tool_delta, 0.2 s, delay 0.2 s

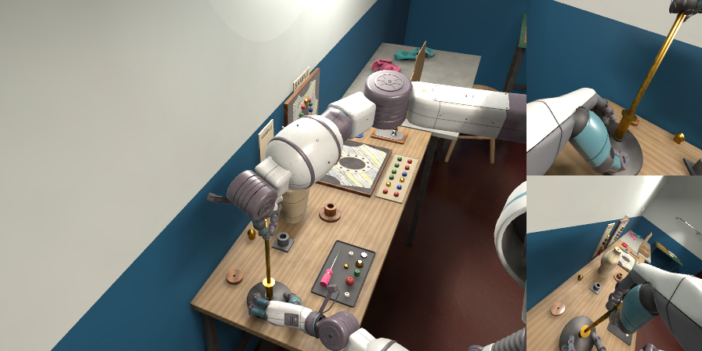R -24 840 852, 0 100 0, 37 0 93, 0, tips 17 47 152, 33 65 154, 9 64 153. L -13 1104 835, -26 53 81, 97 15 21, 70, tips 24 -14 153, 30 -102 155, 7 -105 154. Base. Camera 1919, -2 61 79, 100 4 0

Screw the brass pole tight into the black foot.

R501501499499499534505t504496501i500506500m500509500 L496502503499499499499t497501500i500500500m498503500 B500500500
